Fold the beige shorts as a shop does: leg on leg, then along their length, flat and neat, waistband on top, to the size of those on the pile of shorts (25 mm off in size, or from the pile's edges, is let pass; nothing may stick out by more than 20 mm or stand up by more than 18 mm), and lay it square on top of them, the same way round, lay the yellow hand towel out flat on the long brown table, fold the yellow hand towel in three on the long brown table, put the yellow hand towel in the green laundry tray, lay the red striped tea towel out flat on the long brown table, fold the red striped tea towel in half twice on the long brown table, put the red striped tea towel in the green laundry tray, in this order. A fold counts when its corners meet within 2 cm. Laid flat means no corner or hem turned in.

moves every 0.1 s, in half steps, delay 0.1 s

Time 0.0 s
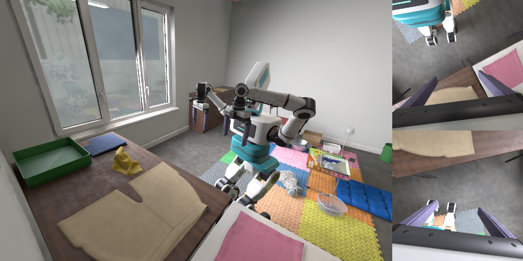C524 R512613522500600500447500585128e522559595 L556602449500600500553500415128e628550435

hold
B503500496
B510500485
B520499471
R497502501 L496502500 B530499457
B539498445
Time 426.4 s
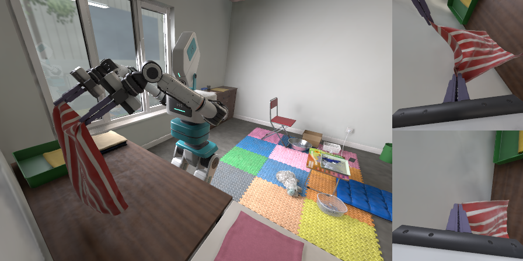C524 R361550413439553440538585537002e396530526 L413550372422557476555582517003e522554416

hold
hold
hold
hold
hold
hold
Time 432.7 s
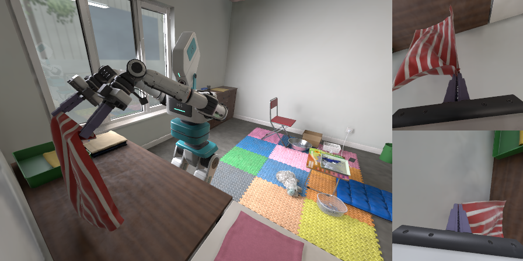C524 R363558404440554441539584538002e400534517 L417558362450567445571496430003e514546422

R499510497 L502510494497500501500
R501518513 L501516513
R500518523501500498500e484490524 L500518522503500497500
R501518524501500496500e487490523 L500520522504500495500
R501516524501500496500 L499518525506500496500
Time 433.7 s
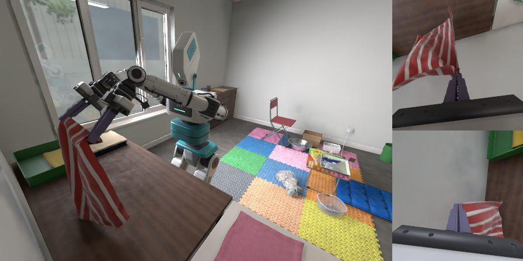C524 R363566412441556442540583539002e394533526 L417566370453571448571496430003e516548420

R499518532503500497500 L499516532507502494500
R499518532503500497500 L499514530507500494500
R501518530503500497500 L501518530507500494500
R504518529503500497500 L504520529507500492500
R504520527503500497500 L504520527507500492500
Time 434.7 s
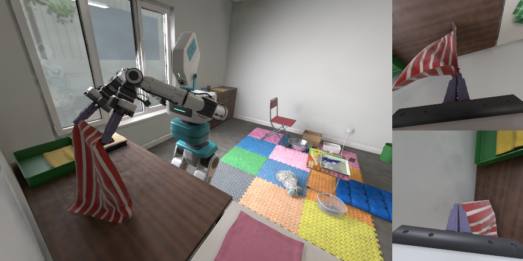C524 R364577429444562445544579543002e385533541 L418577388462583459571498429003e513549421

R503520527503500497500 L504520529507500492500
R503520525 L503518527507500494500
R502512516 L502512516
R502504507501500498500
R502500501
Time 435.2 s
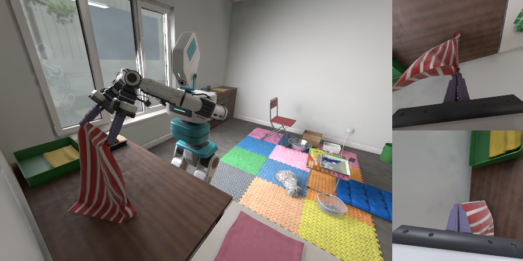C524 R364581435445563446545577544002e383534545 L419581394466587463570497429003e512549421

hold
hold
L500500500
hold
hold
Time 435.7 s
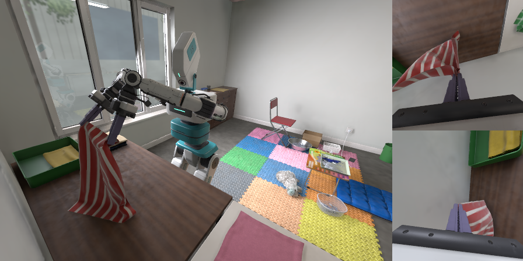C524 R364581435445564446546577545002e383534545 L419581394466587464571498429003e512549421

hold
hold
hold
hold
hold
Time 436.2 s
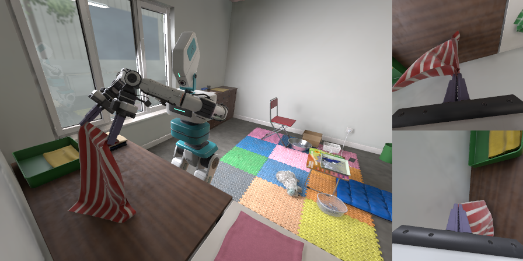C524 R364581435445564446546577545002e383534545 L419582394466587464571498429003e512550421

hold
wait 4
R507474494 L503498499501498503500
R513446490498500499500e517476496 L503496499504494506500
R518436488496500500500 L503494497505494508500
R518438488496498500500 L503494499503494508500
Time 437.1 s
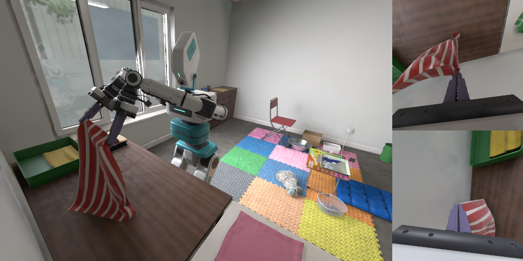C524 R366576434446564445546577544002e385532544 L419581393465587464572500431003e513550421

R516438487 L503494499503494508500
R515436489496498500500 L503494497505494508500
R516438487 L505494498505494508500
R516440487496498500500 L503494497503492508500
R521446485496498500500 L503498497505492508500
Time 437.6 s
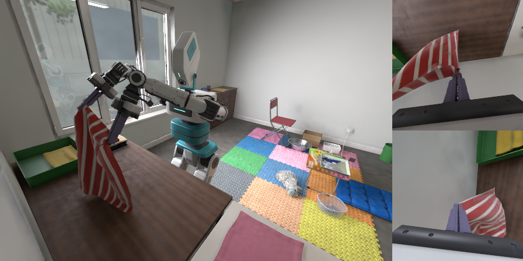C524 R371557430446562442545579542002e391526541 L420579393460585466576510436003e517551419

R524452482496496500500 L503504499509492510500
R528458479496496500500 L503506499510490513500
R528458479497496501500 L503506497508490512500
R527458480497496503500 L503506499508492512500
R527458480495496502500 L503506499508492512500
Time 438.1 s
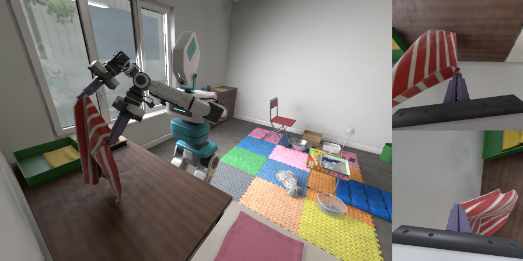C524 R377545425448560439544580541002e395523538 L421580392455583468579521443003e520553417

R528458479496494500500e527486487 L501506498508490512500
R525460480496496500500 L503506497509490510507
R514474486 L504502501506494507500
R505488493 L504498501503498503517
R499494497 L506496502501498503500
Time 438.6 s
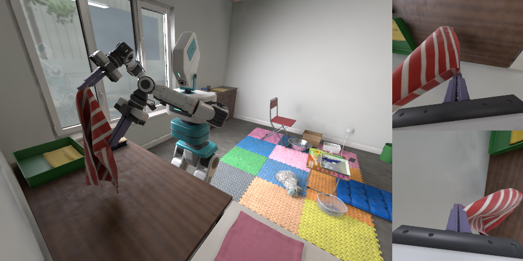C524 R384535420449557435541582540002e401520533 L421581392449581470581533452003e525556415

R499498497500498500500 L506496502499498502523
R501498496 L506496502499498502500
R501496496 L506496502502498501510
R501498496 L505494504502498501500
R501498496 L507494503501496503500
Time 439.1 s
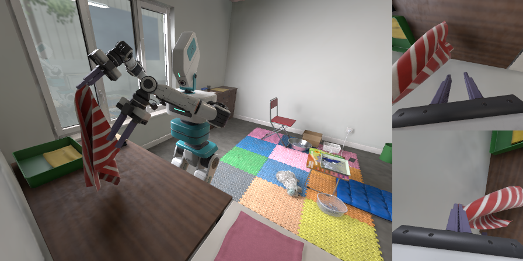C524 R384534419450557435541582540002e402520533 L423580393448580470581535453040e527556415

R503494493 L517496506508488507500
R508488490500498500500 L526496510515478512503
R511488489 L531496510516474513500
R509488488497498501500 L528494511518474514500
R506488490497498501500 L528496511518474514500
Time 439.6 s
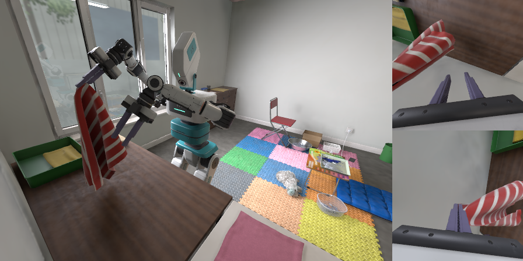C524 R385532417451557434541582540002e404520530 L428579394447579469584545469043e533557414

R506488490 L530496512518474514504
R509488488500498500500 L530496512518474515500
R509488488500496500500 L527496508516476513500
R505492493 L516498504510486508500
hold
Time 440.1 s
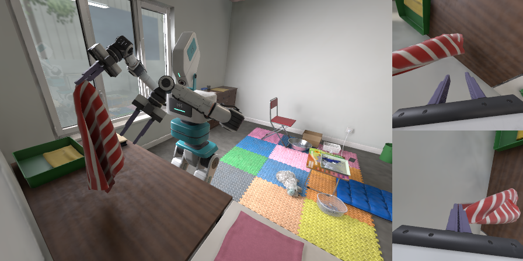C524 R387529414452556433540582541002e407520527 L436578397444576468581559498047e541559413

L499500502
L500500500501500498500
hold
L500500500
hold
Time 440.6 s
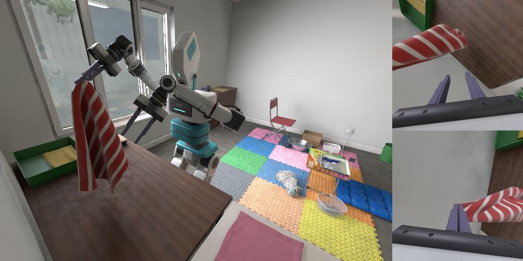C524 R387528414452556433540582541002e407520527 L437578397444576468580560501047e542559413

hold
hold
R504494495 L513498505506488507500
R507490492499498502500 L524496509515476512503
R511488489 L531496510518472514500
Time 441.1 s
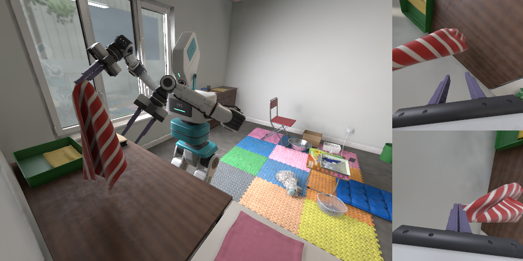C524 R387528413452556433540582541002e407520527 L438577398443576468579561505047e543559413

R509488488 L528496511518474515500
R506492490498498499500 L518498509517476517500
R505494491 L510502508517476517500
R504494495 L503504510515476517500
R507496494500498500500 L501502509514478518500
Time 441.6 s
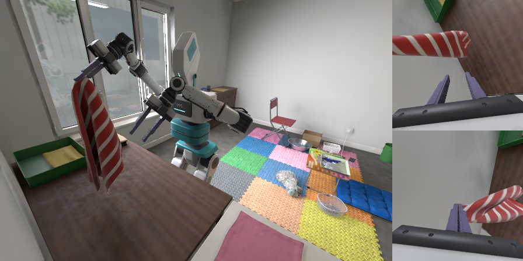C524 R390525411453555431538583541002e410520524 L444577401440572465564569534050e550562413

R507496494 L503502508516478519500
R507496494 L503504508517478517500
R507496494499498502500 L503502510515476517500
R507496494 L503502510514476518500
R505496493 L503504508516476519500
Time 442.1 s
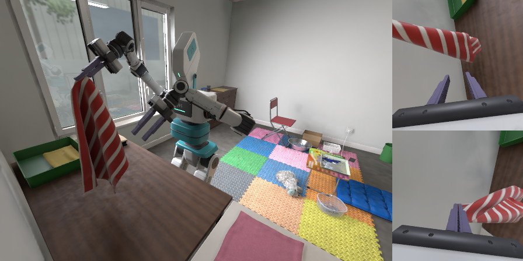C524 R391524409454555431538583541002e411520522 L444578403437567462542571556050e553564413

R507496494 L503504508516478519500
R507496494 L503502508514478518500
R504494495497498501500 L503502508514476518500e506498502
R505496493 L501502509517476517500
R505496493 L501504509517478517500
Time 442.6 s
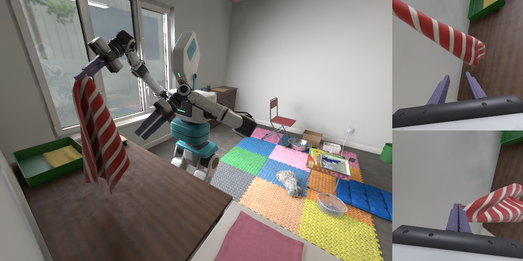C524 R393523407454555430537584541002e413520521 L445578405434561456514567573050e556566414

R507496494 L503504510514478518500
R507496494500498500500 L503504510514476518500
L494502510518478520500
R500500500 L484504513519480522500
L482504514518482524500
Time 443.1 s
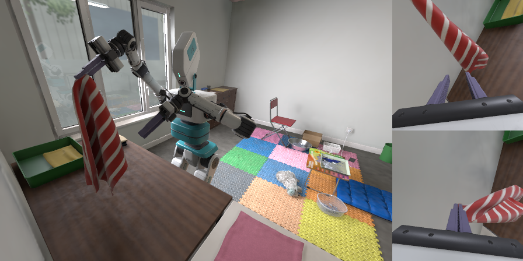C524 R394522406455554429536584541002e415521519 L445579408434557451485554583050e555567413

L482504512517482524500
L484504513517480524500
L483504515518480524500
L482502514518480524500
L482504512519480522500
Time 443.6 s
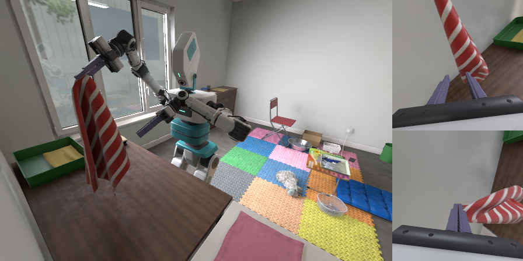C524 R394522406455554429536584541002e415521520 L440580412431550448459533585050e549571412

L482504514517482522500
L482504514517482524500
L482504514518480524500e464508499
L484504513517482522500
L491502507510490513500
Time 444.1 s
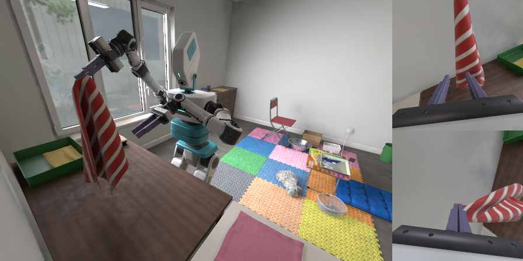C524 R394522406455554429536584541002e415521520 L435581416431544443439507579050e540574411

L497502503503496503500
hold
hold
hold
hold
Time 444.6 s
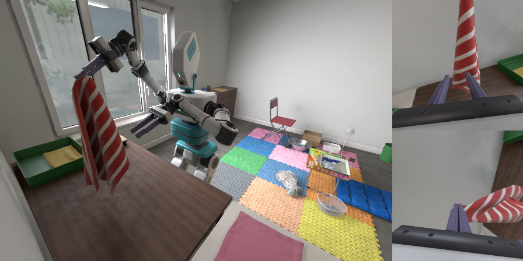C524 R394522406455554429536584541002e415521520 L434582417431542441435500576050e536575411

hold
hold
hold
hold
hold
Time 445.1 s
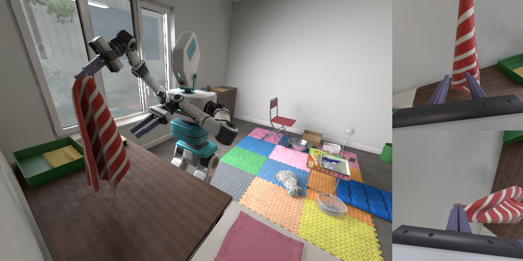C524 R394522406455554429536584541002e415521520 L434582417431542441435500576050e537575411

hold
hold
hold
hold
hold
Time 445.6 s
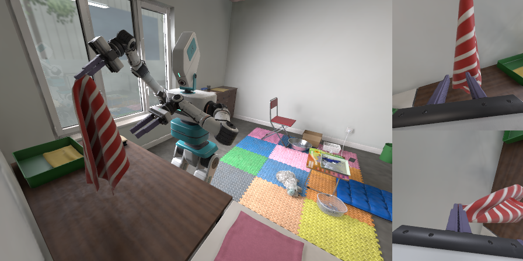C524 R394522406455554429536584541002e415521520 L434582417431542441435500576050e537575411

hold
hold
hold
hold
hold
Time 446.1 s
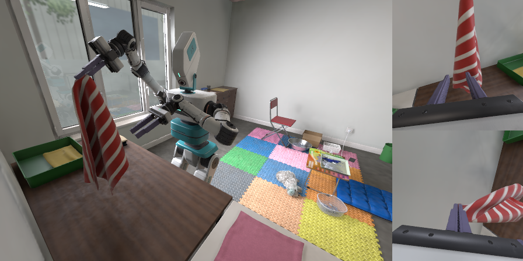C524 R394522406455554429536584541002e415521520 L434582417431542441435500576050e537575411

hold
hold
hold
hold
hold
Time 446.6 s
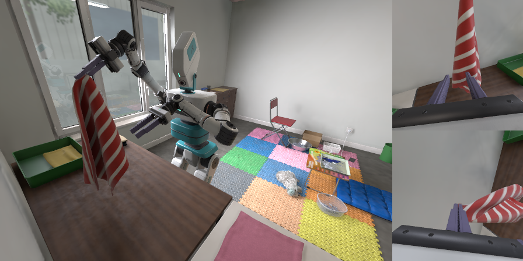C524 R394522406455554429536584541002e415521520 L434582417431542441435500576050e537575411

hold
hold
hold
hold
hold
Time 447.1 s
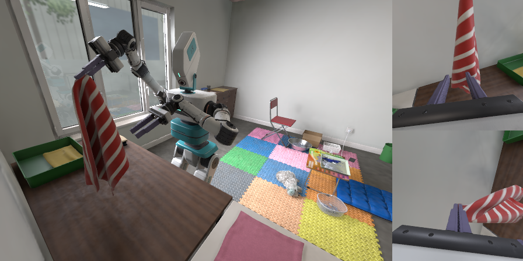C524 R394522406455554429536584541002e415521520 L434582417431542441435500576050e537575411

hold
hold
hold
hold
hold
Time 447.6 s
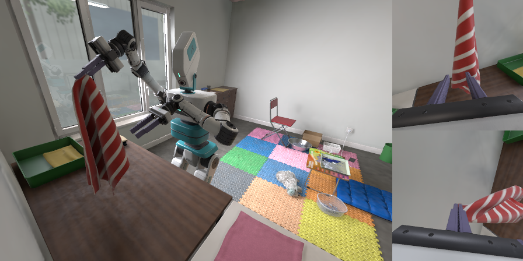C524 R394522406455554429536584541002e415521520 L434582417431542441435500576050e537575411

hold
hold
hold
hold
hold
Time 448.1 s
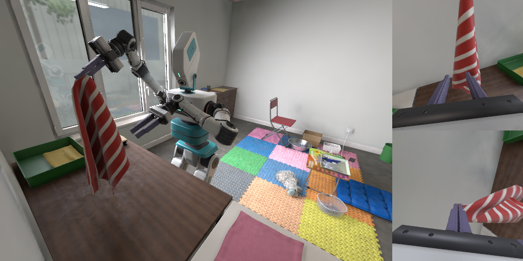C524 R394522406455554429536584541002e415521520 L434582417431542441435500576050e537575411

hold
hold
hold
hold
hold
